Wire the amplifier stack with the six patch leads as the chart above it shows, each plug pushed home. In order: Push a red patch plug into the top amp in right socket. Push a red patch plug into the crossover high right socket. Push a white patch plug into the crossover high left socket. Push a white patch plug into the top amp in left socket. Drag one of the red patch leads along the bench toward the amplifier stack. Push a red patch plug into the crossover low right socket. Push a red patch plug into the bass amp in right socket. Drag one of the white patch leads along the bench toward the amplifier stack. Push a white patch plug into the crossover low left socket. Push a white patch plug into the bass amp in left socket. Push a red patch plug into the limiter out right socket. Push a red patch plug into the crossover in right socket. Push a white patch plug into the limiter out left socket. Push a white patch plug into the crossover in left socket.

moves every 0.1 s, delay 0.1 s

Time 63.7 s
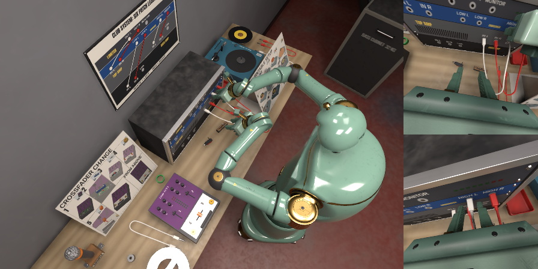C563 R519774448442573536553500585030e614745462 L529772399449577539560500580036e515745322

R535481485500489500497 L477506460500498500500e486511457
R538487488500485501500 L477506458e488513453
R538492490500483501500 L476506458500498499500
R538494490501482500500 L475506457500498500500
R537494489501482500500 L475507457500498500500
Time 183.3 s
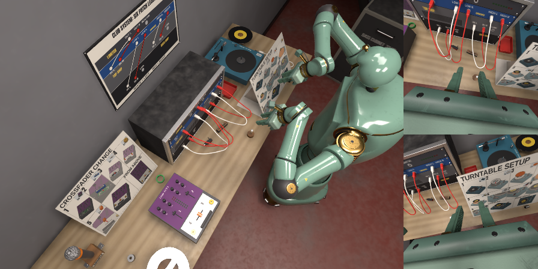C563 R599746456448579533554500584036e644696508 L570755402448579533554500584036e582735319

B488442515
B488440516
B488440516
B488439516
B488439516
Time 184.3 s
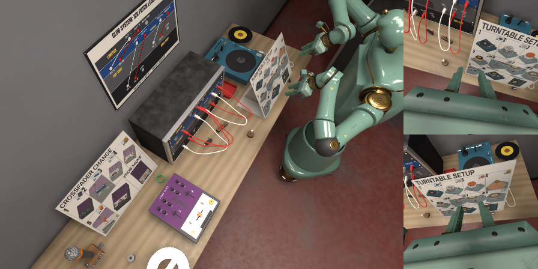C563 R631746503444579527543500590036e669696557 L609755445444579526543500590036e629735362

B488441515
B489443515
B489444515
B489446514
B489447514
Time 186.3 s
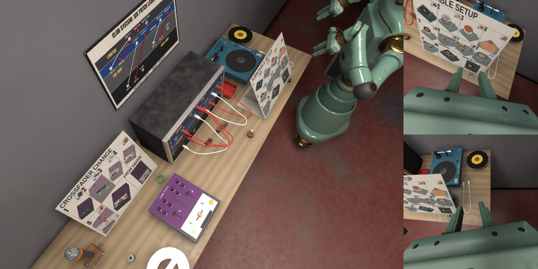C563 R664746566441579518529500596036e693696628 L650755506441579517529501596036e685735428

B498491502
B499494502
hold
hold
hold
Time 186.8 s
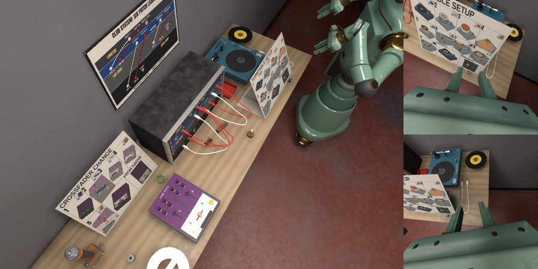C563 R665746568441579518528500596036e693696630 L652755507441579517529501596036e687735431

hold
hold
R492511502500499500500 L495505511500498501500
R482524504500498501500 L490512521500495501500
R473535507500498501500 L484518532501494501500
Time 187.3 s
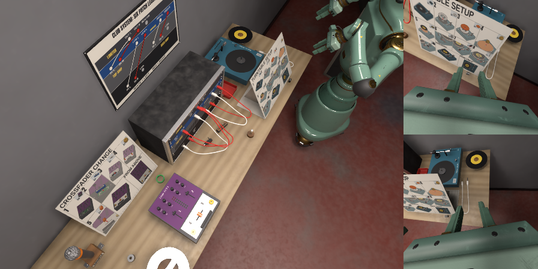C563 R661751568440579517527500596036e691702631 L650757511440578515525501597036e682736435

R468541508500497502500e484550510 L482520537501493502500
R467543508500497502500e487558511 L486517532501493503500
R467545508501497502500 L490512524501495502500
R467544508501497502500 L495506513
R467544507500496503500 L499502504500499501500
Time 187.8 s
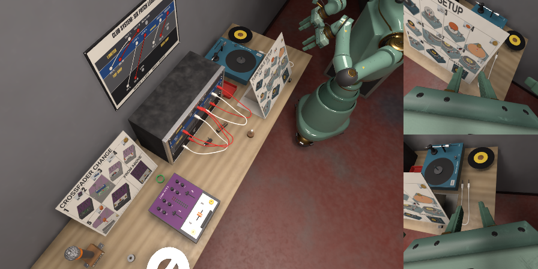C563 R642776572438577514521500598036e685729636 L642765526437577510515500599036e671740451

R467544507500496503500
R467544508500496502500 L501499500500500500500
R467544508500496502500
R467544508500496503500
R467543508500497503500
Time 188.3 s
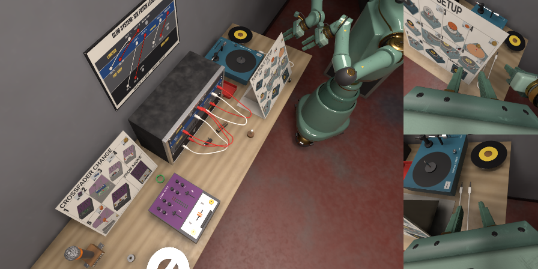C563 R626798575435576510516500599036e687750637 L642765526436577510515500599036e671740451

R468542507500497502500
R473534505e501514491
R479524504500498501500e499508491
R488512502
hold
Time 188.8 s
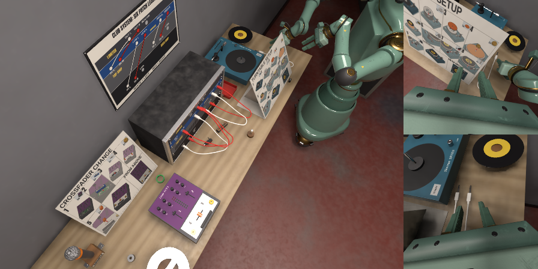C563 R613814577434575508512500599036e688757633 L642765526437577510515500599036e671740451

R500499500500500501500
hold
R500501500500500500497
R495507499500500500497
R490513498500501500500
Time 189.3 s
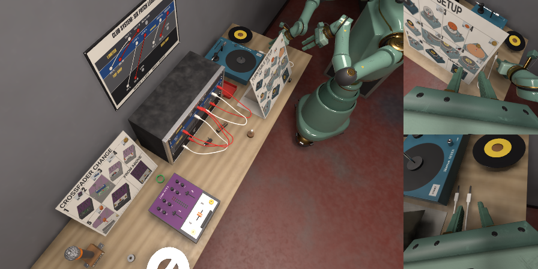C563 R612815577434574508512500599033e688758632 L642765526436577510515500599036e671740451

R484518499
R480519500
R482516501
R486510502
R492505501
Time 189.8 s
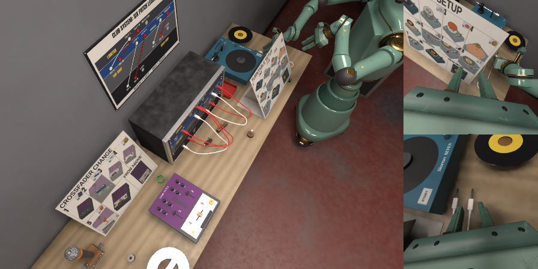C563 R603824577434575509513500599033e687761623 L642765526436577510515500599036e671740451

hold
hold
hold
R500500501
R500503500
R500505500
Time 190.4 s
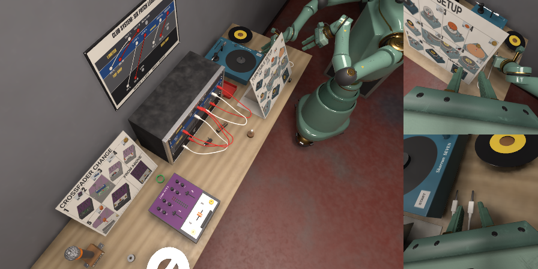C563 R603825577434574509513500599033e687762623 L642765526436577510515500599036e671740451

R500505500
R500505500
R500505500
R500504500
R500499500
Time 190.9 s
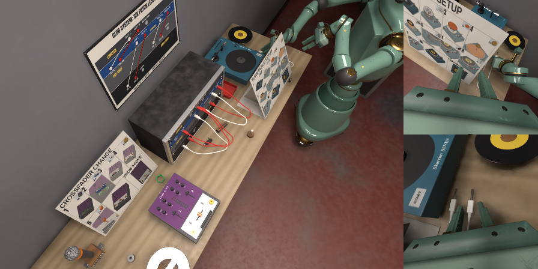C563 R602827577433574509513500599033e687763621 L643765526436577510515500599036e671740451

hold
hold
hold
hold
R501500500
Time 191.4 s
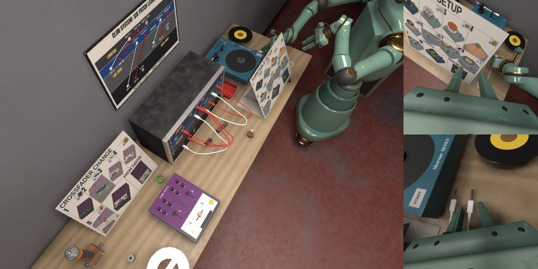C563 R602827577434574509513500599033e687763622 L642765526436577510515500599036e671740451

R501500500500501500467
hold
hold
hold
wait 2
R506490504 L503506512
